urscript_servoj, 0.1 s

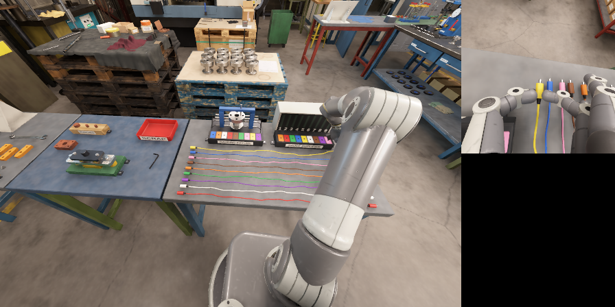R joints 21 41 5 85 -69 69 165, 631 -361 51, -9 -62 -78, -98 -7 17, 7, tips 0 -14 158, 30 95 176, 0 17 161, -30 100 175. Torso joints 672. Base. Camera 16 167 676, 63 9 -77, 14 -99 0
servoj([0.3676, 0.7146, 0.0852, 1.4804, -1.2077, 1.2102, 2.8717])
rq_move(243)
set_thumb([0.000, -0.014, 0.158])
set_index([0.030, 0.095, 0.176])
set_middle([0.000, 0.017, 0.161])
set_ring([-0.030, 0.100, 0.175])
set_torso([0.672])
set_base([0.000, 0.000, 0.0000])

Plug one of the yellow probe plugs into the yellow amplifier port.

servoj([0.3632, 0.7077, 0.0841, 1.4799, -1.2055, 1.2212, 2.8634])
rq_move(255)
set_thumb([0.000, -0.002, 0.150])
set_index([0.030, 0.091, 0.178])
set_middle([0.000, -0.002, 0.150])
set_ring([-0.030, 0.106, 0.171])
set_base([0.000, 0.000, -0.0004])
